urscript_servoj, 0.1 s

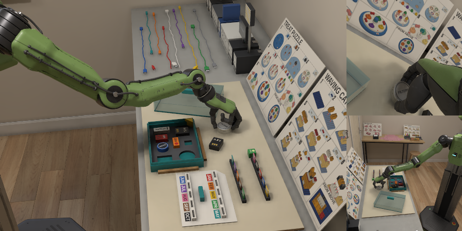R joints 36 29 50 -59 39, 611 -504 851, 0 -2 -100, 64 -77 1, 46, tips 15 15 124, 24 76 126, 6 76 125, -10 41 59. Torso joints 757. Base. Camera -433 -1347 1789, 57 60 -55, 70 -71 -5
servoj([0.6196, 0.5010, 0.8779, -1.0285, 0.6753])
rq_move(134)
set_thumb([0.015, 0.015, 0.124])
set_index([0.024, 0.076, 0.126])
set_middle([0.006, 0.076, 0.125])
set_ring([-0.010, 0.041, 0.059])
set_torso([0.757])
set_base([0.000, 0.000, 0.0000])

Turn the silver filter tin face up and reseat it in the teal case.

servoj([0.5873, 0.5150, 0.9651, -1.0880, 0.7338])
rq_move(172)
set_thumb([0.016, 0.030, 0.122])
set_index([0.023, 0.067, 0.124])
set_middle([0.006, 0.068, 0.123])
set_ring([-0.010, 0.042, 0.057])
set_base([0.000, 0.000, -0.0003])
